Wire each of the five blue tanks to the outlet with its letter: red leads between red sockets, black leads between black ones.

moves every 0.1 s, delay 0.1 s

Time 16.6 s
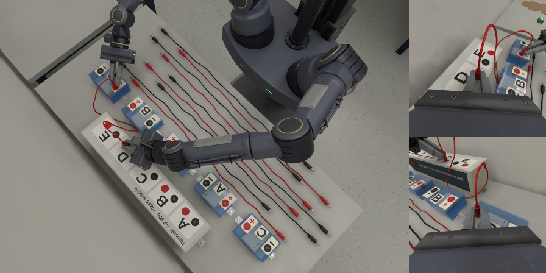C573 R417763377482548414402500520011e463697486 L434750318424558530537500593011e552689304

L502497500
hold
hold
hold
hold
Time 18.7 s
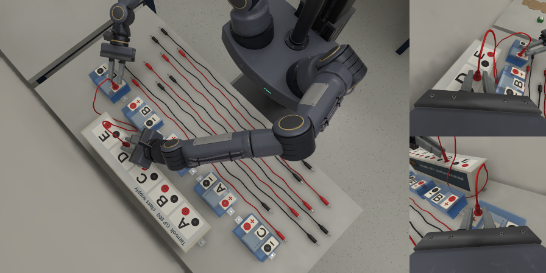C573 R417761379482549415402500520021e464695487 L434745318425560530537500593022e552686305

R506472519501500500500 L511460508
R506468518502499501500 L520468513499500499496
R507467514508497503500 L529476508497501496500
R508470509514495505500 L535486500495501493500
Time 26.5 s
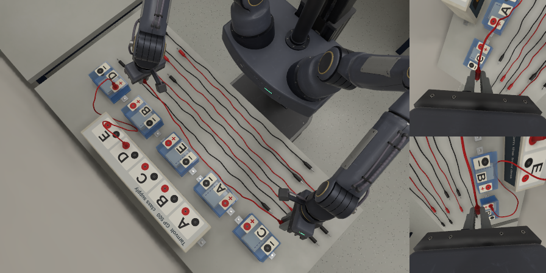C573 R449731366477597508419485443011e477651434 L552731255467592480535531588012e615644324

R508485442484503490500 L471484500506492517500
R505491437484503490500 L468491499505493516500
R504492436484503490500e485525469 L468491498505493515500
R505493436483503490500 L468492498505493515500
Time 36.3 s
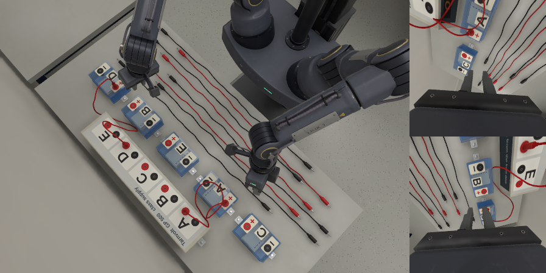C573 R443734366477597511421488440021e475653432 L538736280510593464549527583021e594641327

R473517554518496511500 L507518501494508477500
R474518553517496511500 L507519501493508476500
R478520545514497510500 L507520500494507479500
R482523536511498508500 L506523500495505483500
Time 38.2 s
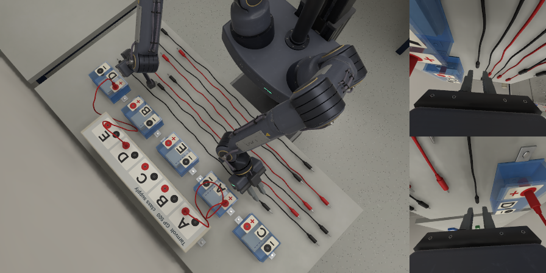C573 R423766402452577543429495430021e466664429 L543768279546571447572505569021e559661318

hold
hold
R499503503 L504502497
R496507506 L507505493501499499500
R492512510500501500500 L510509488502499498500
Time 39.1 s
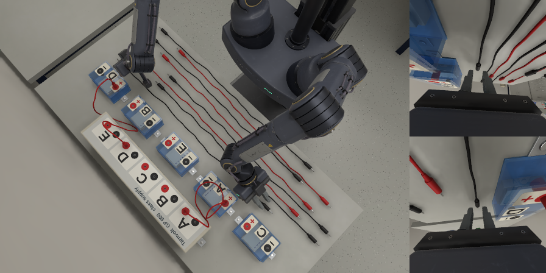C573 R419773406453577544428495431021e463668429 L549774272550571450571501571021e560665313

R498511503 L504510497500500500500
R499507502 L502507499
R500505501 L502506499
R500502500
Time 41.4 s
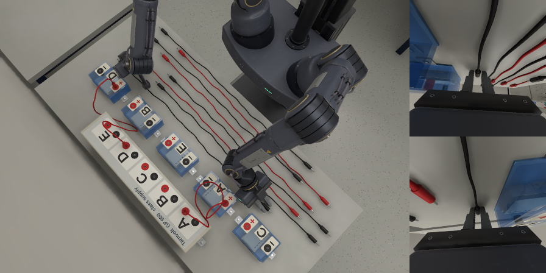C573 R417779408453577544428495431011e461672428 L550779270550571450571500571017e558669311

hold
L500500501502500502500
L499500501503500504500
L499500502504500504500
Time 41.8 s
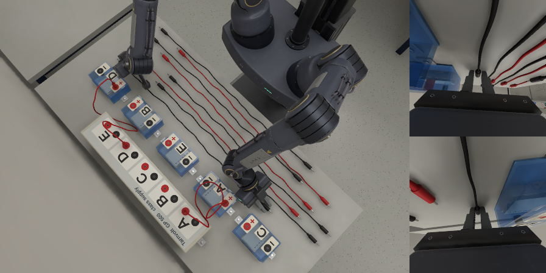C573 R417779408453576544428495431011e461672428 L550779270550572451570500571017e559669311

L499500502504501504500
hold
L500500501501500501500
hold
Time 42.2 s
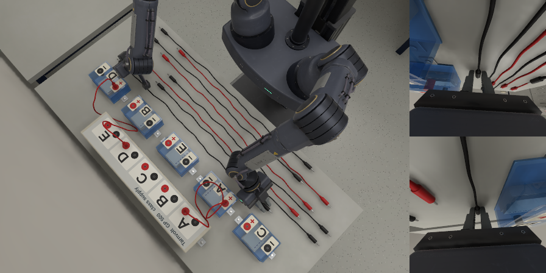C573 R417779408453576544428495431011e461672428 L550779270545576454571500570017e562667310

L501500501500500500483
hold
hold
hold
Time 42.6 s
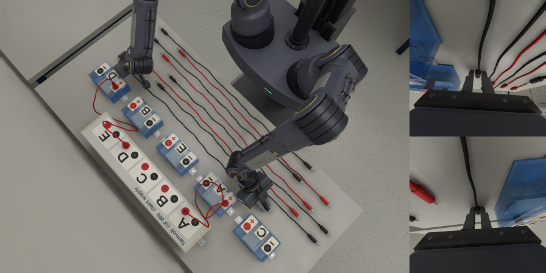C573 R417779408453576544428495431011e461672428 L550779271546576454571500571017e562667310

L501500500
hold
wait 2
R501493500 L500493501
R502485499e504492506 L499485502
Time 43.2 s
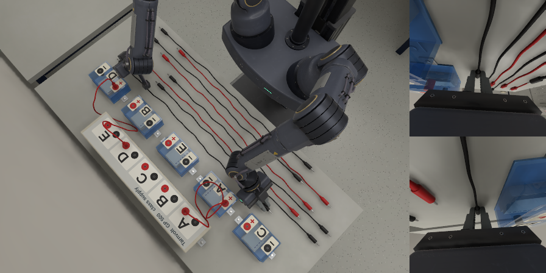C573 R417779408453577544428495431011e461672428 L550779271546576454571500571011e562667310

R503473499498501499500e508485513 L497474504501500502500
R503463499495502498500 L494464506502499503500
R501455499489504494500 L487455510505498507500
R498452498483506491500 L481452513508498510500
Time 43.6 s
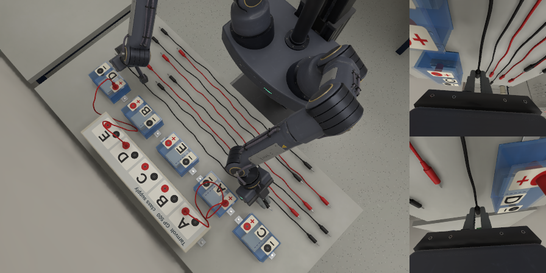C573 R418766407456580540426493433011e465665433 L547766273543579457570501571011e568660313

R496450498479507489500 L477449515511498513500
R495448498477507488500 L475448515512498514500
R495447497476507488500 L474448516511498514500
R495448496476507488500 L473450516511498514500
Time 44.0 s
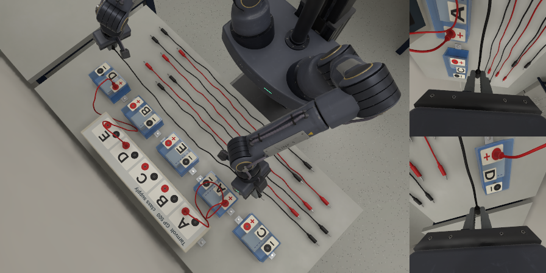C573 R416743406474595515418486444011e475653449 L536743279527592472568503573011e582649319

R493453493477507488500e505500521 L468455514512498515500
R489461490479506489500 L461462511512498515500
R485475486482506490500 L450475507512498515500
R482487482484505491500 L442487503513497516500
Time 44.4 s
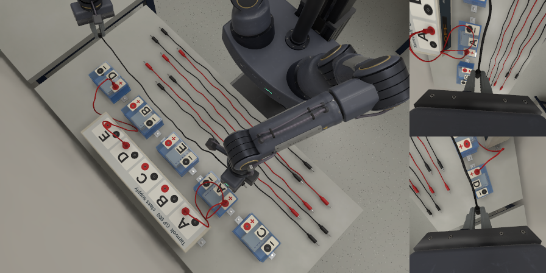C573 R412724403490598484411484458011e479652459 L520725285506599489565505576011e587646321

R479492480485505492500 L437492501513497517500
R479492480485505493500 L435492501513498517500
R480492480485504493500 L435492502513498517500
R482494482486504493500 L437493504512497517500
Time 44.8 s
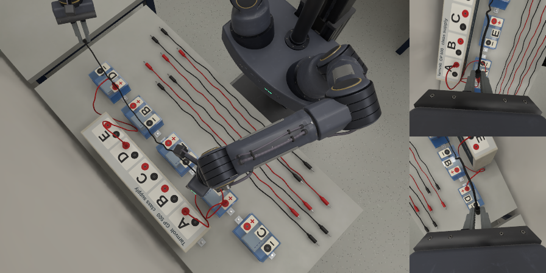C573 R402720394500593462406487468011e470660458 L492721286482598509561504579011e576655314

R487500487486505493500 L439497510512497517500
R494508494485505493500 L444503518513497517500
R502516502485505493500 L448509529513497517500
R508523507485505492500 L449514536513497517500e487524491
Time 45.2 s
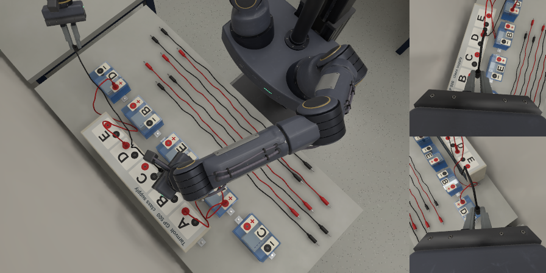C573 R397722389507581442403492477011e463670458 L465720292457586527557503582011e563667309

R511526509486504493500 L453516537512497517500
R510528509487504494500 L457518535512498515500
R508531507489503495500 L467520528509498512500
R505534504493502496500 L480521517505498508500
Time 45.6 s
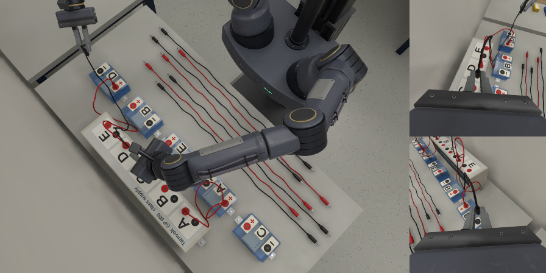C573 R400735393510567426401498485011e463676470 L445728307439569539554500584011e557678306

R504535501 L492522508503499504500
R502533500 L500523503
R502529500 L502521501
R502522501 L502519501
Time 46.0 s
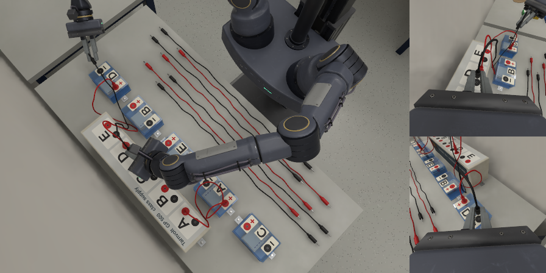C573 R401750393511563424401500486011e460685474 L441737310434564541552500585011e555684304

R501515501 L502514500
R501509500 L502509500
hold
R502499500
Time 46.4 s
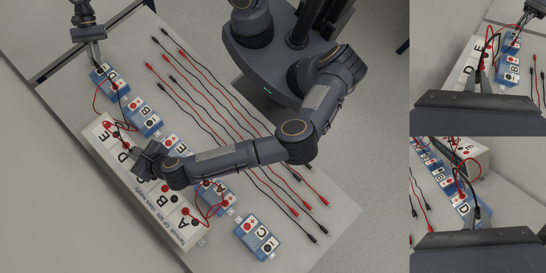C573 R401756394511564424401500486011e458689474 L441743310435564541552500585011e554688303

hold
L501499500
hold
R501499500
R501501500 L502501500
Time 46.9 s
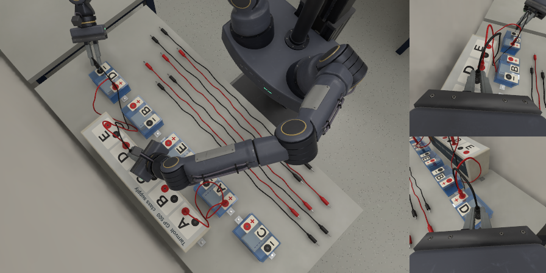C573 R401756394511564424401500486011e459689474 L441743310435564541553500585011e554688303

R502503500 L502504500
R502504499 L502505500
R502505500 L502505500
R501505500 L501505500
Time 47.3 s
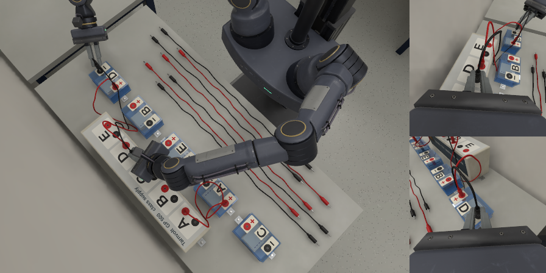C573 R401758394511564424401500486011e458690474 L441745310435564540553500585011e554688303

R501505500 L501505500
R501504500 L502505500
R501505500 L501506500
R501506500 L501506500
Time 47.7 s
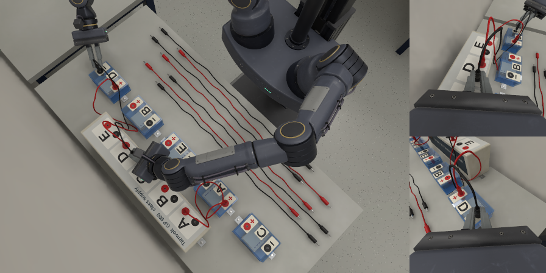C573 R401760394511563424401500486011e458692474 L441747310434564540552500585011e554690302

R501507500 L501507500
R501507500 L501507500
R501508500 L501508500
R501510500 L501510500
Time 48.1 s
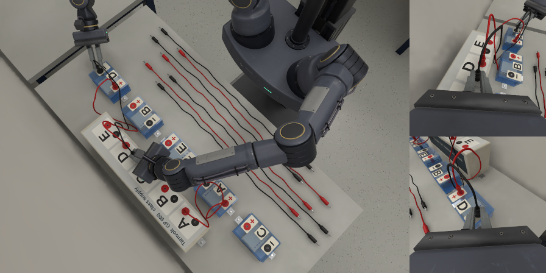C573 R401762394511563423401500486011e457693474 L441748310434563541552500585011e554691302

R501499500501500500500 L501499500
hold
hold
hold
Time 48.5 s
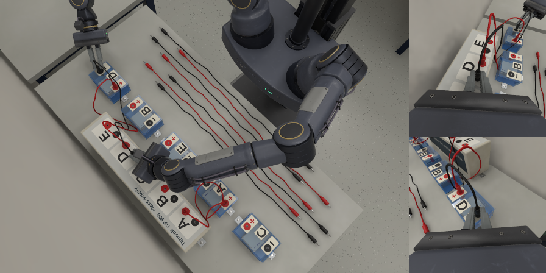C573 R401762394511564424401501486011e457693474 L441749310435564541553499585011e554691302

L501499500500500501500
hold
R501500500 L501502500499500500500
R502507501501500501500 L502511500499500499500
R502512501502500501500 L502519500498500498500
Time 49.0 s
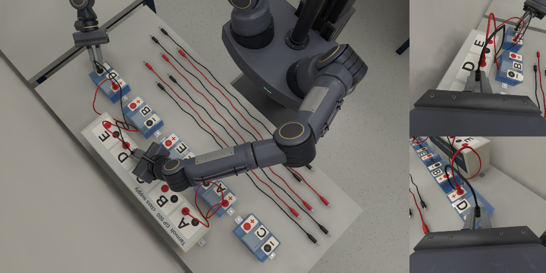C573 R401762394511564424401500486011e457693474 L441749310435564540553500585011e554691302

R502513501503500500500 L502520500
R501512501 L502516500
hold
hold
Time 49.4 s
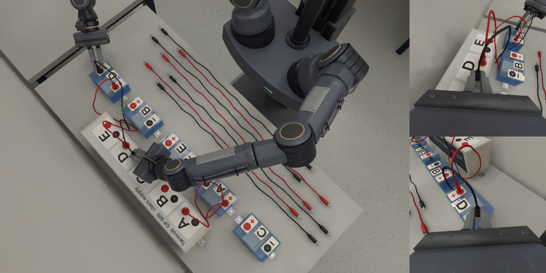C573 R401763394510564424401499486011e457694474 L441750310434563540552501585011e553692302

hold
hold
hold
hold
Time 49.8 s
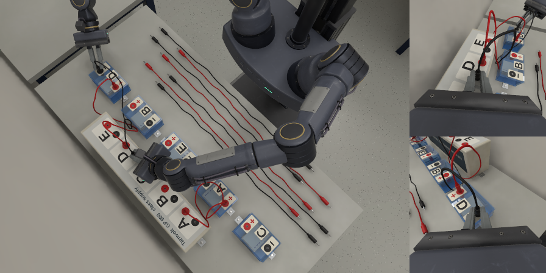C573 R401763394510564424401499486011e457694474 L441750310434563540552501585011e553692302

hold
hold
R501506501502500499500 L501508500499500497500
R501502500500500499510 L501502500500500498510
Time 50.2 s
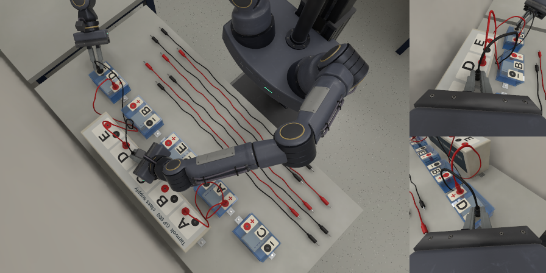C573 R401763394510564423401499486011e457694474 L441750310434563540552501585011e553692302

R501501500 L501500500500500499500
hold
hold
hold
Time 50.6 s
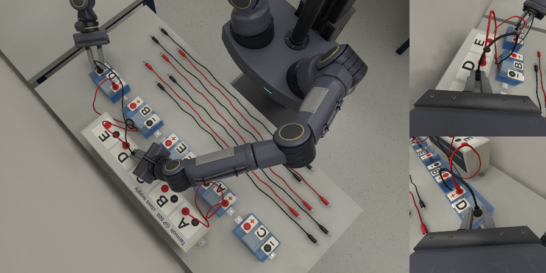C573 R401763393511563423401500486021e457694474 L441750310434564540553500585018e554692302

R502498501
R502498501 L502498500
R501496503 L502493500
R501492506 L502485500
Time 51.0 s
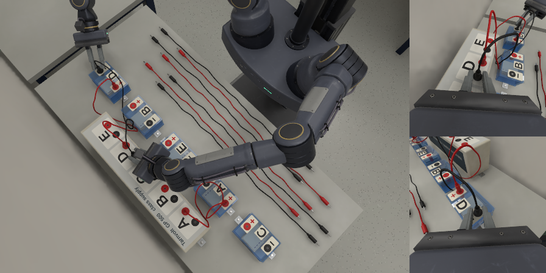C573 R401763394511563424401500486021e457694474 L441749310434564540552500585021e554691302

R500485511 L502474501
R500479516 L504465503
R499473519501499501500 L511464507
R501469518502499501500 L520468511499501498500
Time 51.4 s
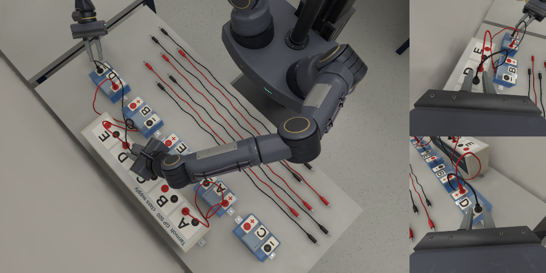C573 R400756400511564424401500486021e459690476 L442737311434564540552500585021e555685303

R507467511507498503500 L532475507496501495500
R515467504512497506500 L542483500493501491500
R522468496518496509500 L550490488490502487500
R527470491522495511500 L553494480487502484500
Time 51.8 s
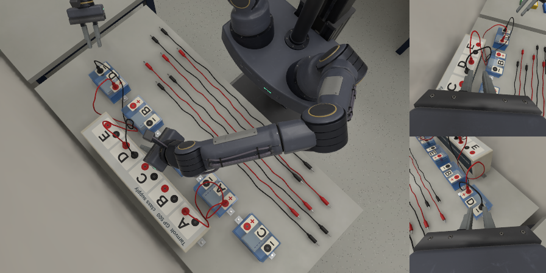C573 R404742403509574433402496482021e465676476 L457728312442573535554502584021e565670306

R529470487524494512500 L555495475485502482500
R530472488524494511500 L556495474485502482500
R529480488523495511500 L556499474486503482500
R530487487523495511500 L558502473485503481500
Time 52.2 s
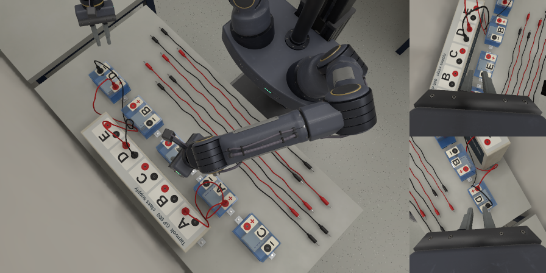C573 R417729398498593464405487471021e477655465 L480725302464591519557506582021e575657312

R531497486522495511500 L560507472484502480500
R531506486521495510500 L560511472484502480500
R531511486521495509500 L560513472484503480500
R531512486520495510500 L560513471484503480500
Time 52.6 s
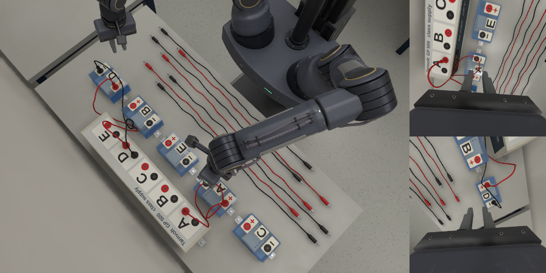C573 R430730392485599496410484459021e484647455 L506729290492600497561507579021e581650317

R531512486520495510500 L561512470484502480500
R530511486520495510500e487507465 L559511472484502480500
R530512485520495510500 L558512472484502480500
R530513485521495510500 L559514472484502480500
